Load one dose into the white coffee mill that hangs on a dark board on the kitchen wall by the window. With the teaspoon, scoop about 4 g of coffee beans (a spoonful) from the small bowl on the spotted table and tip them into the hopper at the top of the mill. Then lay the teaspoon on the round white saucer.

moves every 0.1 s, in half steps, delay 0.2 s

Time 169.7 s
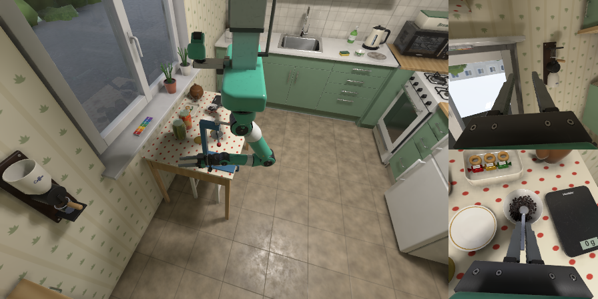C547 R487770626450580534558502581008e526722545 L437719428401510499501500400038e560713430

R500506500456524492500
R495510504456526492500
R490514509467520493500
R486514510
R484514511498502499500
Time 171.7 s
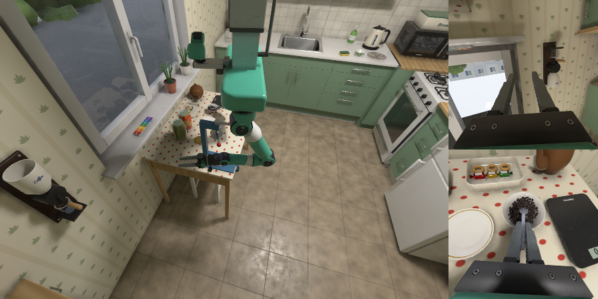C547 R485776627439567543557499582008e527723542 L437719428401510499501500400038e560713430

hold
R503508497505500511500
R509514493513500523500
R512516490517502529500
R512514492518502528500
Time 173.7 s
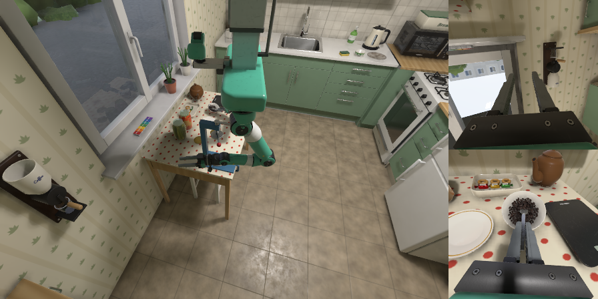C547 R487778626427546551557500582008e529723540 L437719428401510499501500400038e560713430

R504498499510500512500
R502498499507500510500
R502496499505500509500
R500496500504500507500
R498494501
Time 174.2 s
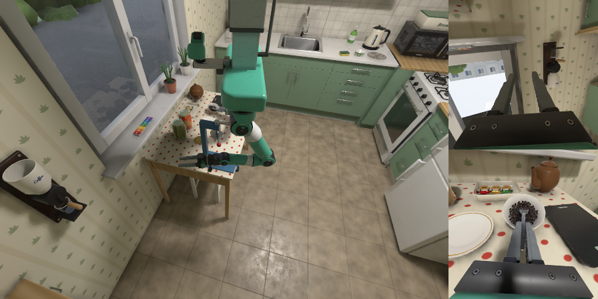C547 R487778625424537553557500582008e529723541 L437719428401510499501500400038e560713430

R496494501
R495492504
R493490504
R493488504499500498500
R491484505
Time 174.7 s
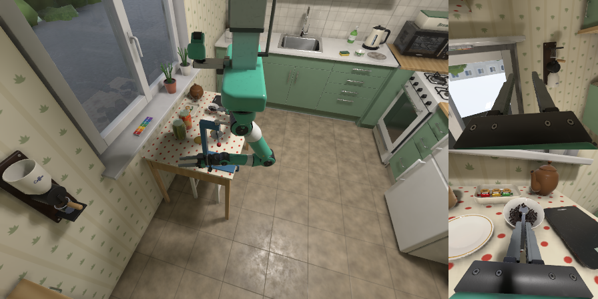C547 R487777626423535554557500582008e529723542 L437719428401510499501500400038e560713430

R493480504500500500500
R493480504
R495482504
R495488504
hold
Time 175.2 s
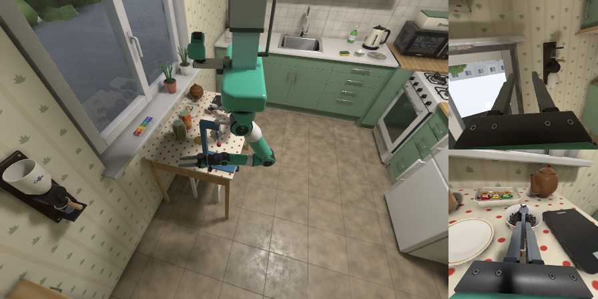C547 R485774627423535553557500582008e529723541 L437719428401510499501500400038e560713430

hold
hold
hold
R502498499494500495500
R503496497488500489500
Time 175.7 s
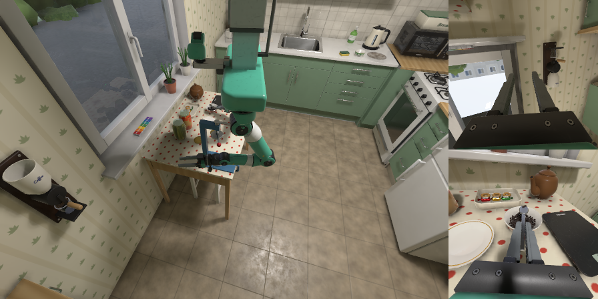C547 R485772627423535553557500582008e529723540 L437719428401510499501500400038e560713430

R507494496479502479500
R509492493471502473500
R510490493466504468500
R511490495463504465500
R513490496462504463500
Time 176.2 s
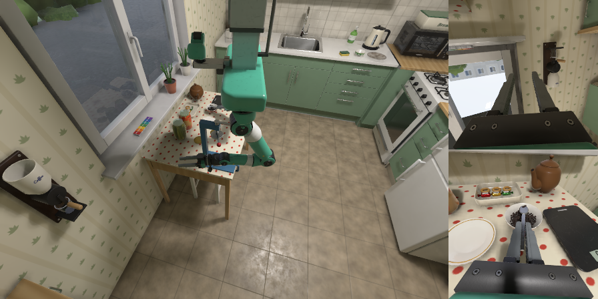C547 R485772626426545550557502582008e528723538 L437719428401510499501500400038e560713430

R513490496462504463500
R513490496462504463500
R513490496462506463500
R510494499461508467500
R504498501459512472500
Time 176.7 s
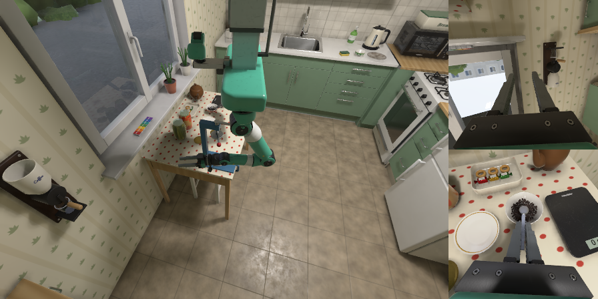C547 R488770625442573536560508579008e527723542 L437719428401510499501500400038e560713430

R499504504457516479500
R493510506456522486500
R490512507464520490500
R490514507474516495500
R491514507490506501500
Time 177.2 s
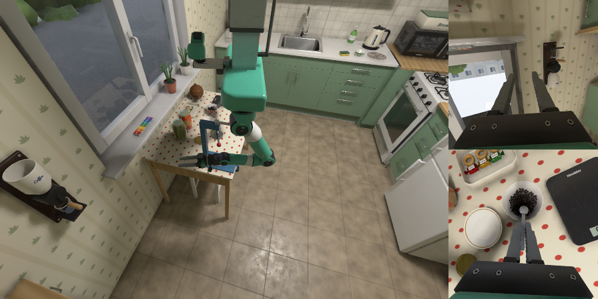C547 R488770625457588520568517572008e524719554 L437719428401510499501500400038e560713430

R495514504506498505500
R501516498516494512500
R509516493524494520500
R512518490526496526500
R516518489527496530500
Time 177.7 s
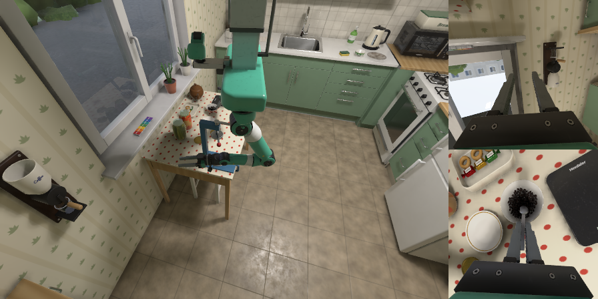C547 R487773626456588517570522568008e523718558 L437719428401510499501500400038e560713430

R515518487528496532500
R516518489528496532500
R512516490526498526500
R510514493521498521500
R507510496514500513500
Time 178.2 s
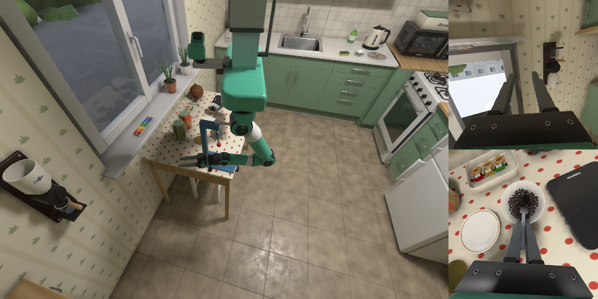C547 R489776624440574529564523574008e527722548 L437719428401510499501500400038e560713430

hold
R502502499
hold
hold
hold
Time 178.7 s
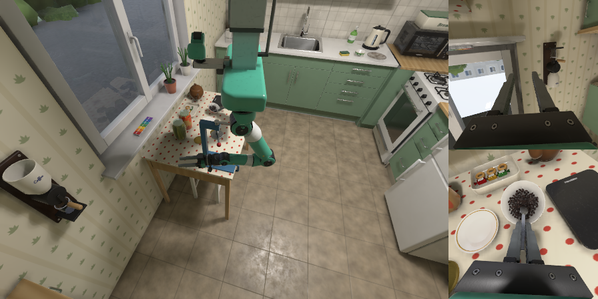C547 R490777624434567535562521575008e529722544 L437719428401510499501500400038e560713430

hold
hold
hold
hold
hold
